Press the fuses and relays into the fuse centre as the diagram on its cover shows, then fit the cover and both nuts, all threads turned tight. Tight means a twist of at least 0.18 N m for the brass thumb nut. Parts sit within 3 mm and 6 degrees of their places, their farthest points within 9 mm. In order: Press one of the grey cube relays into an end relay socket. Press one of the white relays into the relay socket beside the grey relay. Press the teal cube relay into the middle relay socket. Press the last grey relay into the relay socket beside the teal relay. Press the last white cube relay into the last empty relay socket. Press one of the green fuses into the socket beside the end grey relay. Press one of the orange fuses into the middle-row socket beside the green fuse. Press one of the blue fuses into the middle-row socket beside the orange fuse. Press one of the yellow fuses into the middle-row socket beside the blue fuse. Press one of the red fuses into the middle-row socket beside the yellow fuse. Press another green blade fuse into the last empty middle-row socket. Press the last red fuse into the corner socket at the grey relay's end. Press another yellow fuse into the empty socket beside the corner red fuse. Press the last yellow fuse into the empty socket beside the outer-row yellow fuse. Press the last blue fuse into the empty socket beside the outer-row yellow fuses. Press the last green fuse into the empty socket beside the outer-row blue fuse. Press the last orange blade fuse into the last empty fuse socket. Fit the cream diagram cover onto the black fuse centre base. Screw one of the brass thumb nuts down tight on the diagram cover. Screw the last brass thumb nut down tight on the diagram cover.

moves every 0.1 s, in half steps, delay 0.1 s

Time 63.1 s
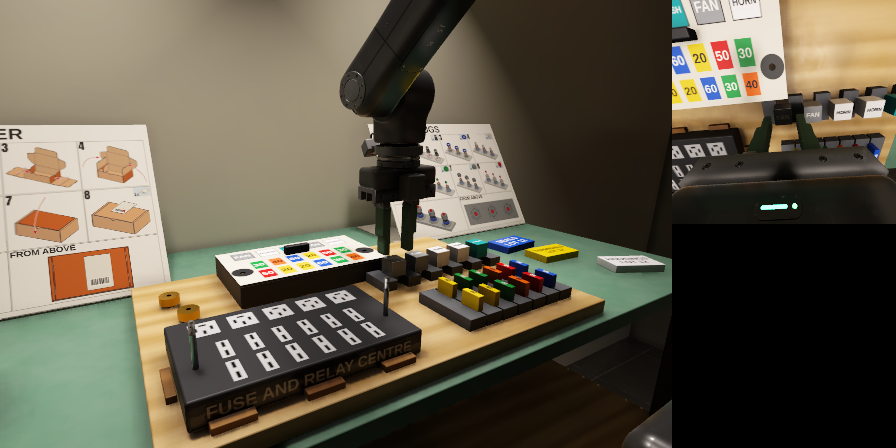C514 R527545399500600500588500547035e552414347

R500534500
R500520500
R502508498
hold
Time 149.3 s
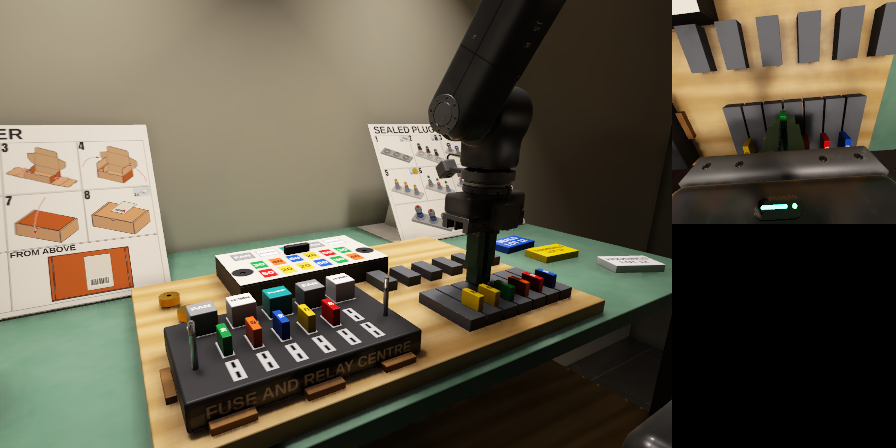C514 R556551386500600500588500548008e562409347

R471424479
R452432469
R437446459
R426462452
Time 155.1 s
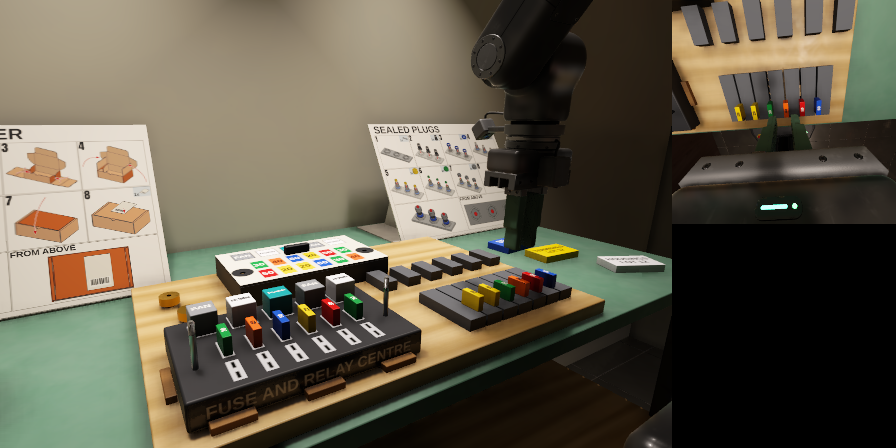C514 R569539381499600500588501547020e575400332

R529564511
R508552501
R500534500
R500518500
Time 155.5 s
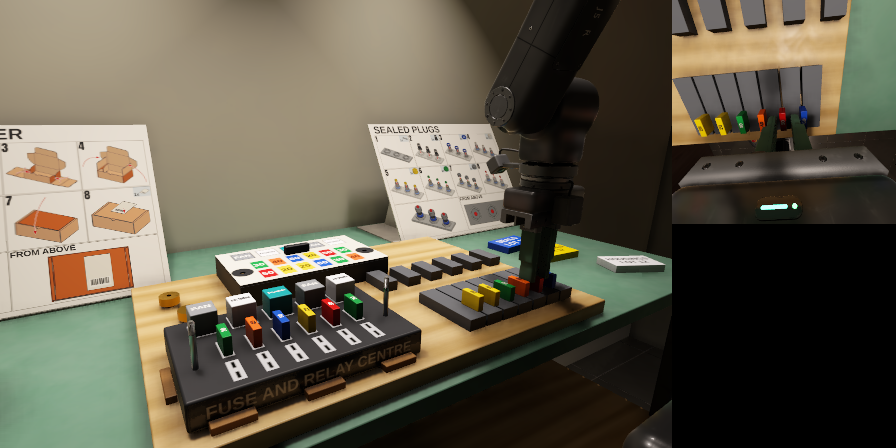C514 R575551384500600500588500548020e573406347

hold
hold
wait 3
R498500498
hold
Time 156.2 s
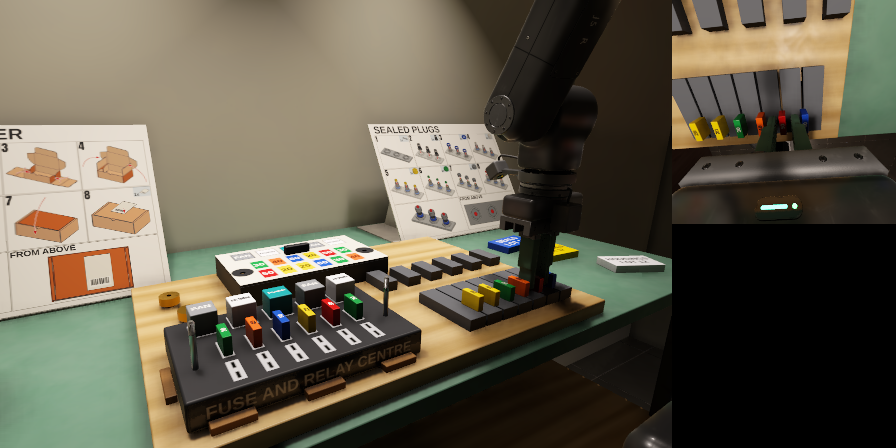C514 R575553384500600500588500547020e572408350

hold
hold
R500498498500500500480
hold
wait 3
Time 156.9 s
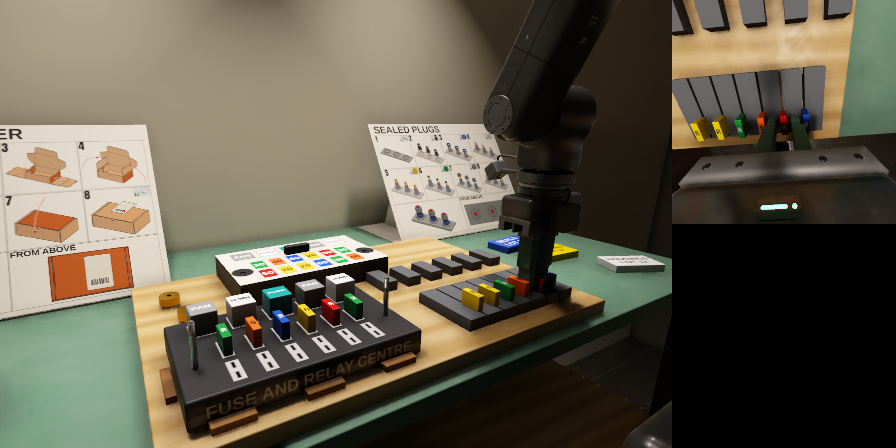C514 R574552384500600500588500548012e571408349

hold
R500484498
R500456498
R485434490
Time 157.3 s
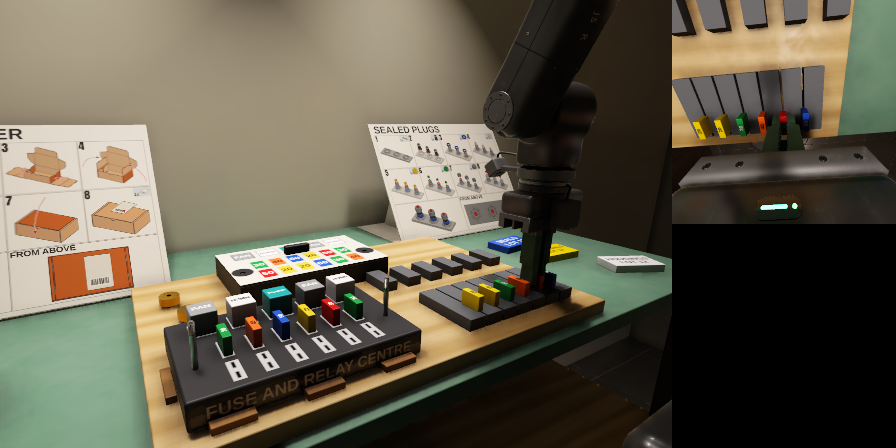C514 R574550384500600500588500548008e572407348

R459424474
R433430459
R416448449
R407468446
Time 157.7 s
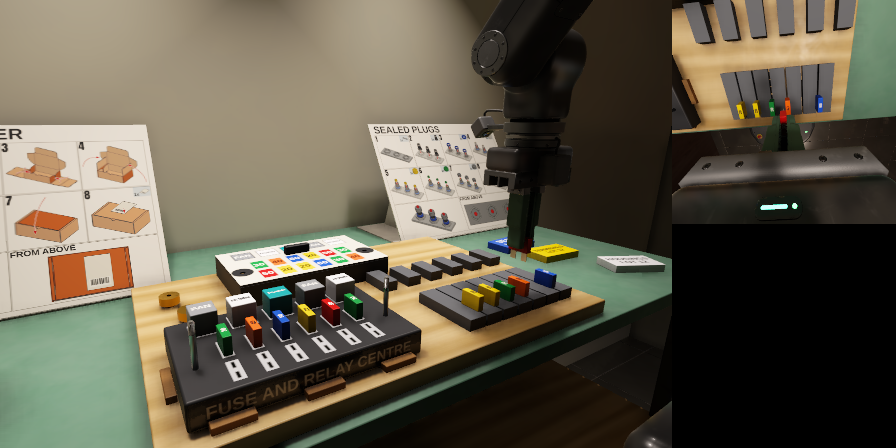C514 R564535378501600500588499547008e575399331

R403482444
R403488444
R403494442
R401498443
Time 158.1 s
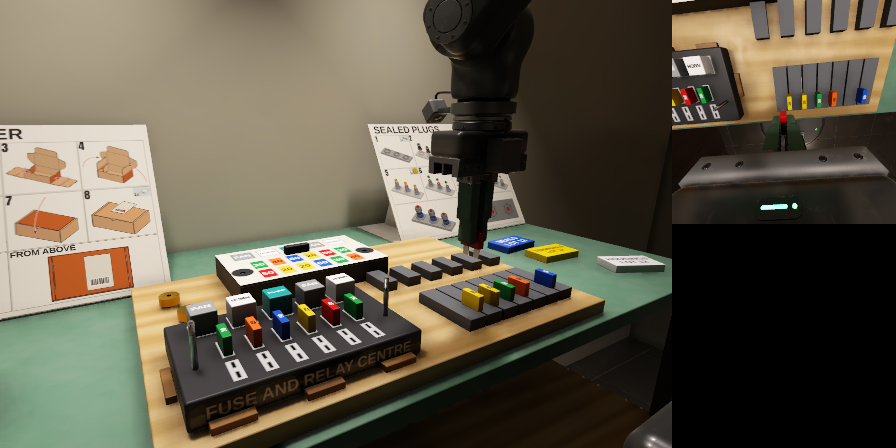C514 R543531366501600501588499547008e572398320

R401500443
R401502443
R401502443
R401502443
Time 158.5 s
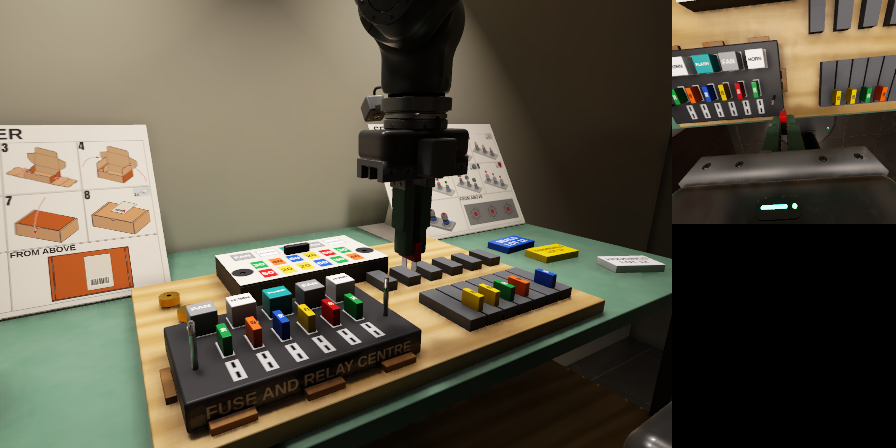C514 R521531354501600500588499547008e564399316

R401502445
R403506444
R403510444
R403520444
